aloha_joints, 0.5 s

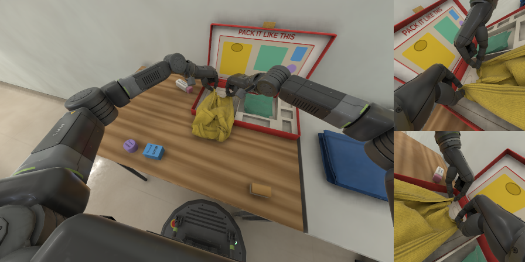R joints 90 27 -87 83 66 -36 21, 642 3 39, 20 20 -96, 69 66 28, 0, tips 10 45 121, 17 51 123, 7 45 63, -10 43 56, -22 42 51. L joints 84 33 -74 71 99 -40 -29, 674 85 39, 18 -26 -95, -56 77 -32, 0, tips 16 -41 123, 16 -56 125, 7 -45 63, -10 -43 56, -22 -42 51. Torso joints 186. Base. Camera 148 20 456, 53 16 -83, 24 -97 -4
[1.459, 0.572, -1.299, 1.232, 1.724, -0.705, -0.502, 0.00, 0.016, -0.041, 0.123, 0.016, -0.056, 0.125, 0.007, -0.045, 0.063, -0.010, -0.043, 0.056, -0.022, -0.042, 0.051, 1.573, 0.475, -1.518, 1.453, 1.148, -0.634, 0.361, 0.00, 0.010, 0.045, 0.121, 0.017, 0.051, 0.123, 0.007, 0.045, 0.063, -0.010, 0.043, 0.056, -0.022, 0.042, 0.051, 0.186, 0.000, 0.000, 0.000]

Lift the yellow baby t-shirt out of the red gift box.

[1.464, 0.587, -1.345, 1.266, 1.589, -0.597, -0.302, 0.00, 0.019, -0.067, 0.111, 0.021, -0.028, 0.111, 0.007, -0.045, 0.063, -0.010, -0.042, 0.056, -0.021, -0.041, 0.051, 1.563, 0.462, -1.506, 1.417, 1.058, -0.650, 0.458, 0.00, 0.018, 0.067, 0.110, 0.021, 0.029, 0.111, 0.007, 0.045, 0.063, -0.010, 0.043, 0.055, -0.021, 0.041, 0.052, 0.186, 0.000, 0.000, 0.000]
